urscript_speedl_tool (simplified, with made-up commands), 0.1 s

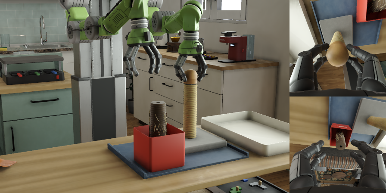R -5 220 1415, 9 99 -12, 82 0 57, 69, tips 19 -43 147, 18 43 146, -18 42 146, -18 -43 147. L 179 272 1577, 0 100 0, -96 0 -27, 43, tips 18 29 145, 18 -29 146, -18 -29 146, -18 30 146. Base. Camera 556, 0 22 98, 100 1 0

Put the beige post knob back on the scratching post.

right: speedl(in_tool([0.000, 0.000, 0.000, 0.00, 0.00, 0.00]), a=5)
right: rq_move(114)
right: set_thumb([0.000, 0.000, 0.000])
right: set_index([0.000, 0.000, 0.000])
right: set_middle([0.000, 0.000, 0.000])
right: set_ring([0.000, 0.000, 0.000])
left: speedl(in_tool([0.007, -0.003, 0.000, 0.00, -0.01, -2.08]), a=5)
left: rq_move(151)
left: set_thumb([-0.001, -0.008, 0.010])
left: set_index([0.000, 0.000, 0.000])
left: set_middle([0.000, 0.000, 0.000])
left: set_ring([0.000, 0.000, 0.000])
set_base([0.000, 0.000, 0.00])
